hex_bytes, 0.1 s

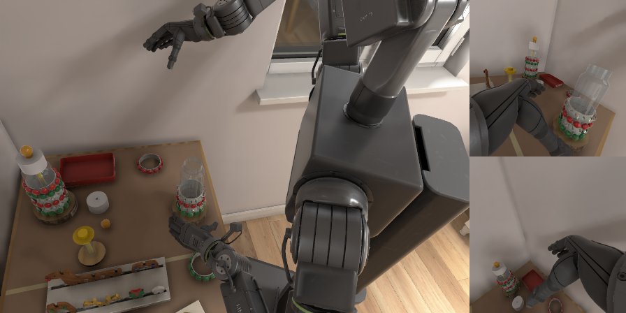R -124 434 689, -53 71 -47, -66 0 75, 81, tips 13 -10 103, 18 89 104, 3 90 105, -11 90 102, -24 88 86. L -2 768 439, 1 58 82, 99 11 -9, 81, tips 13 18 99, 18 -97 100, 4 -98 101, -10 -98 98, -24 -95 81. Base. Camera 915, 10 74 66, 99 -14 0

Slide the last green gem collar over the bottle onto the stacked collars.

80080080080080080000080080080080080080080080080080080080080080080071186E7B47B07E7857000800800800800800800800800800800800800800800800800800800
